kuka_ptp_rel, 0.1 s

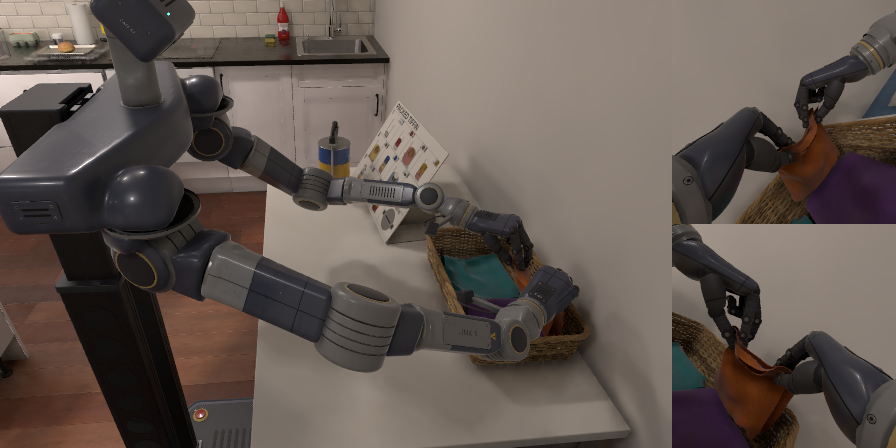R joints 24 81 -121 41 63 33 39, 772 -101 989, 60 48 -64, 50 40 77, 0, tips 15 39 126, 25 52 126, 6 52 126, -10 43 56, -22 42 51. L joints 11 55 -48 53 74 -21 -38, 743 -15 994, 53 -41 -74, -59 46 -67, 0, tips 16 -35 126, 26 -49 125, 9 -51 127, -10 -43 56, -22 -42 51. Torso joints 594. Base. Camera 291 -755 1604, 6 83 -55, 100 -7 0

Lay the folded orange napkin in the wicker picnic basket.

R: PTP_REL {A1 0.21, A2 0.72, A3 -0.73, A4 1.19, A5 -0.38, A6 -1.76, A7 0.59}
L: PTP_REL {A1 0.05, A2 0.20, A3 -0.55, A4 0.27, A5 -3.18, A6 -1.13, A7 3.73}
